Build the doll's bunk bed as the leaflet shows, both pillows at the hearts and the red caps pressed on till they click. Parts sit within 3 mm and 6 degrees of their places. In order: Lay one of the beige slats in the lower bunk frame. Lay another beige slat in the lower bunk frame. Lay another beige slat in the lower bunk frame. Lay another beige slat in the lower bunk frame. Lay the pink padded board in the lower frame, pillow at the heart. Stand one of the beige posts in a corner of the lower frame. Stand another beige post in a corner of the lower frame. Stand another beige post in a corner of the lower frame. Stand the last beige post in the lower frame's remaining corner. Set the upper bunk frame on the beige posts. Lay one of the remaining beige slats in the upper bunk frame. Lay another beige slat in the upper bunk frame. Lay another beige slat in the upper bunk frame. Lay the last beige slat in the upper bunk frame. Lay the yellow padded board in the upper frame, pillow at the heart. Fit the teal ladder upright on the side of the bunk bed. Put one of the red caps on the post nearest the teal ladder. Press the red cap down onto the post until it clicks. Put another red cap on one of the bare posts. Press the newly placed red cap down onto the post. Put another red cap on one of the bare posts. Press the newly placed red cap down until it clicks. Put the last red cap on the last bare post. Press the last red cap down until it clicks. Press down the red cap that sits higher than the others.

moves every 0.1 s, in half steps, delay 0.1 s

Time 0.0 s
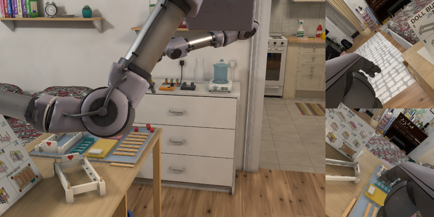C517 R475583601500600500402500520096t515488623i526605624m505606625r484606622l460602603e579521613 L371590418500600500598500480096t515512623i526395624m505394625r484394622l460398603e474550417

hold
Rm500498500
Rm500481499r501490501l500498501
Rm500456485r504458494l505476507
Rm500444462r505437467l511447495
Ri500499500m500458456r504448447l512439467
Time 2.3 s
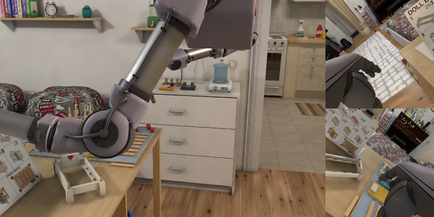C517 R475593601500600500402500520072t515488623i526605625m505544574r489540566l473538560e579531613 L370600418499600500598501480096t515512623i526395624m505394625r484394622l460398603e475561417

Rt500510501i499490501 L491456549508508524500
Rt500511500i499490500 L490446558510508528500
Rt500510498i499490497 L491436564512508532500
Rt500511493i499490493 L497434563513510535500
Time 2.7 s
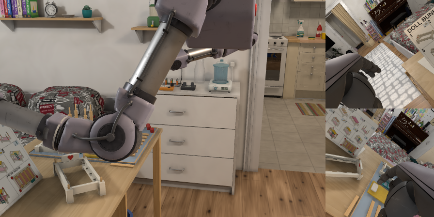C517 R475593601500600500402500520053t515500624i525592626m505544574r489540566l473538560e579531613 L368590429481598506595520476096t515512623i526395624m505394625r484394622l460398603e479564419

Rt500511489i499490489 L502428562513510535500
Rt500510486i499490487 L506426559514508533500
Rt500510490i499491490 L511420555514508533500
Rt500510495i499491495 L521424552515508532500
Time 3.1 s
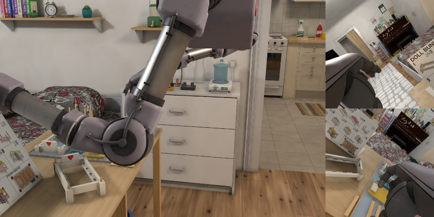C517 R475593601500600500402500520034t515512614i524580615m505544574r489540566l473538560e579531613 L367576440461591514587542473096t515512623i526395624m505394625r484394622l460398603e484567422

Rt500509499 L541436551518508531500
Rt501507498i500494498m500500499r500500499l500500499 L563450549519506529500
Rt500500499i500499500m500500501r500500499l500501500 L583470541519506525500
Rt500501500i500497501m500500501r500500501l500500501 L595480534518506519500
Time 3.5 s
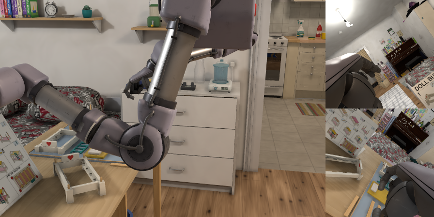C517 R475593601500600500402500520019t516523609i523570609m505544574r489540566l473538559e579531613 L374562452443578526574563475096t515512623i526395624m505394625r484394622l460398603e494571425

Ri500498501r500500501l500500501 L597480524518504519500
Rt500501500i500497499m500500499 L598474519519502518500
Rt501511497i499489495m500500497r500500497l500500498 L593470512518502517500
Rt500501500i500500501m500500499r500500499l500500499 L582468507514500514500
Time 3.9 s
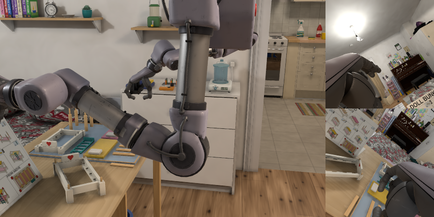C517 R475593601500600500402500520017t516524608i523568609m505544575r489540566l473538560e579531613 L393556458433564536563576482096t515512623i526395624m505394625r484394622l460398603e515574426

Rt500504499i500496499m500500499r500500499l500500499 L565474503512500511500
Rt499496501i500506502m500500502r500500501l500500501 L547480502512500508500
Rm500500501r500500501 L526488501
hold
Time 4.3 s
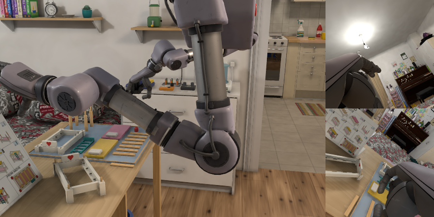C517 R475593601500600500402500520012t516528607i523565608m505544574r489540565l473538559e579531613 L408550459427554542556583490096t515512623i526395624m505394625r484394622l460398603e532573427

hold
hold
hold
hold
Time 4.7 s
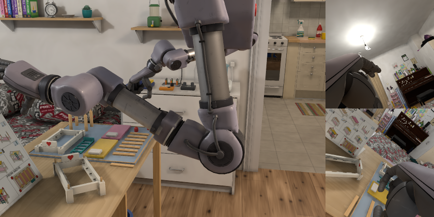C517 R475593601500600500402500520015t515526608i523568609m505544574r489540566l473538560e579531613 L409549459427554542556583490096t515512623i526395624m505394625r484394622l460398603e532573427

B499499502
B498496509
B495492520
B493487531
B490482542
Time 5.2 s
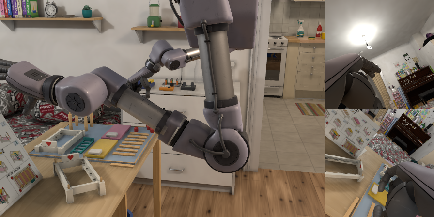C517 R472593600500600500401500515015t515526608i523568609m505544574r489540566l473538560e575531617 L413549455425554539556583493096t515512623i526395624m505394625r484394622l460398603e537573429

B488477552
B486474560
B485471567
B484468573
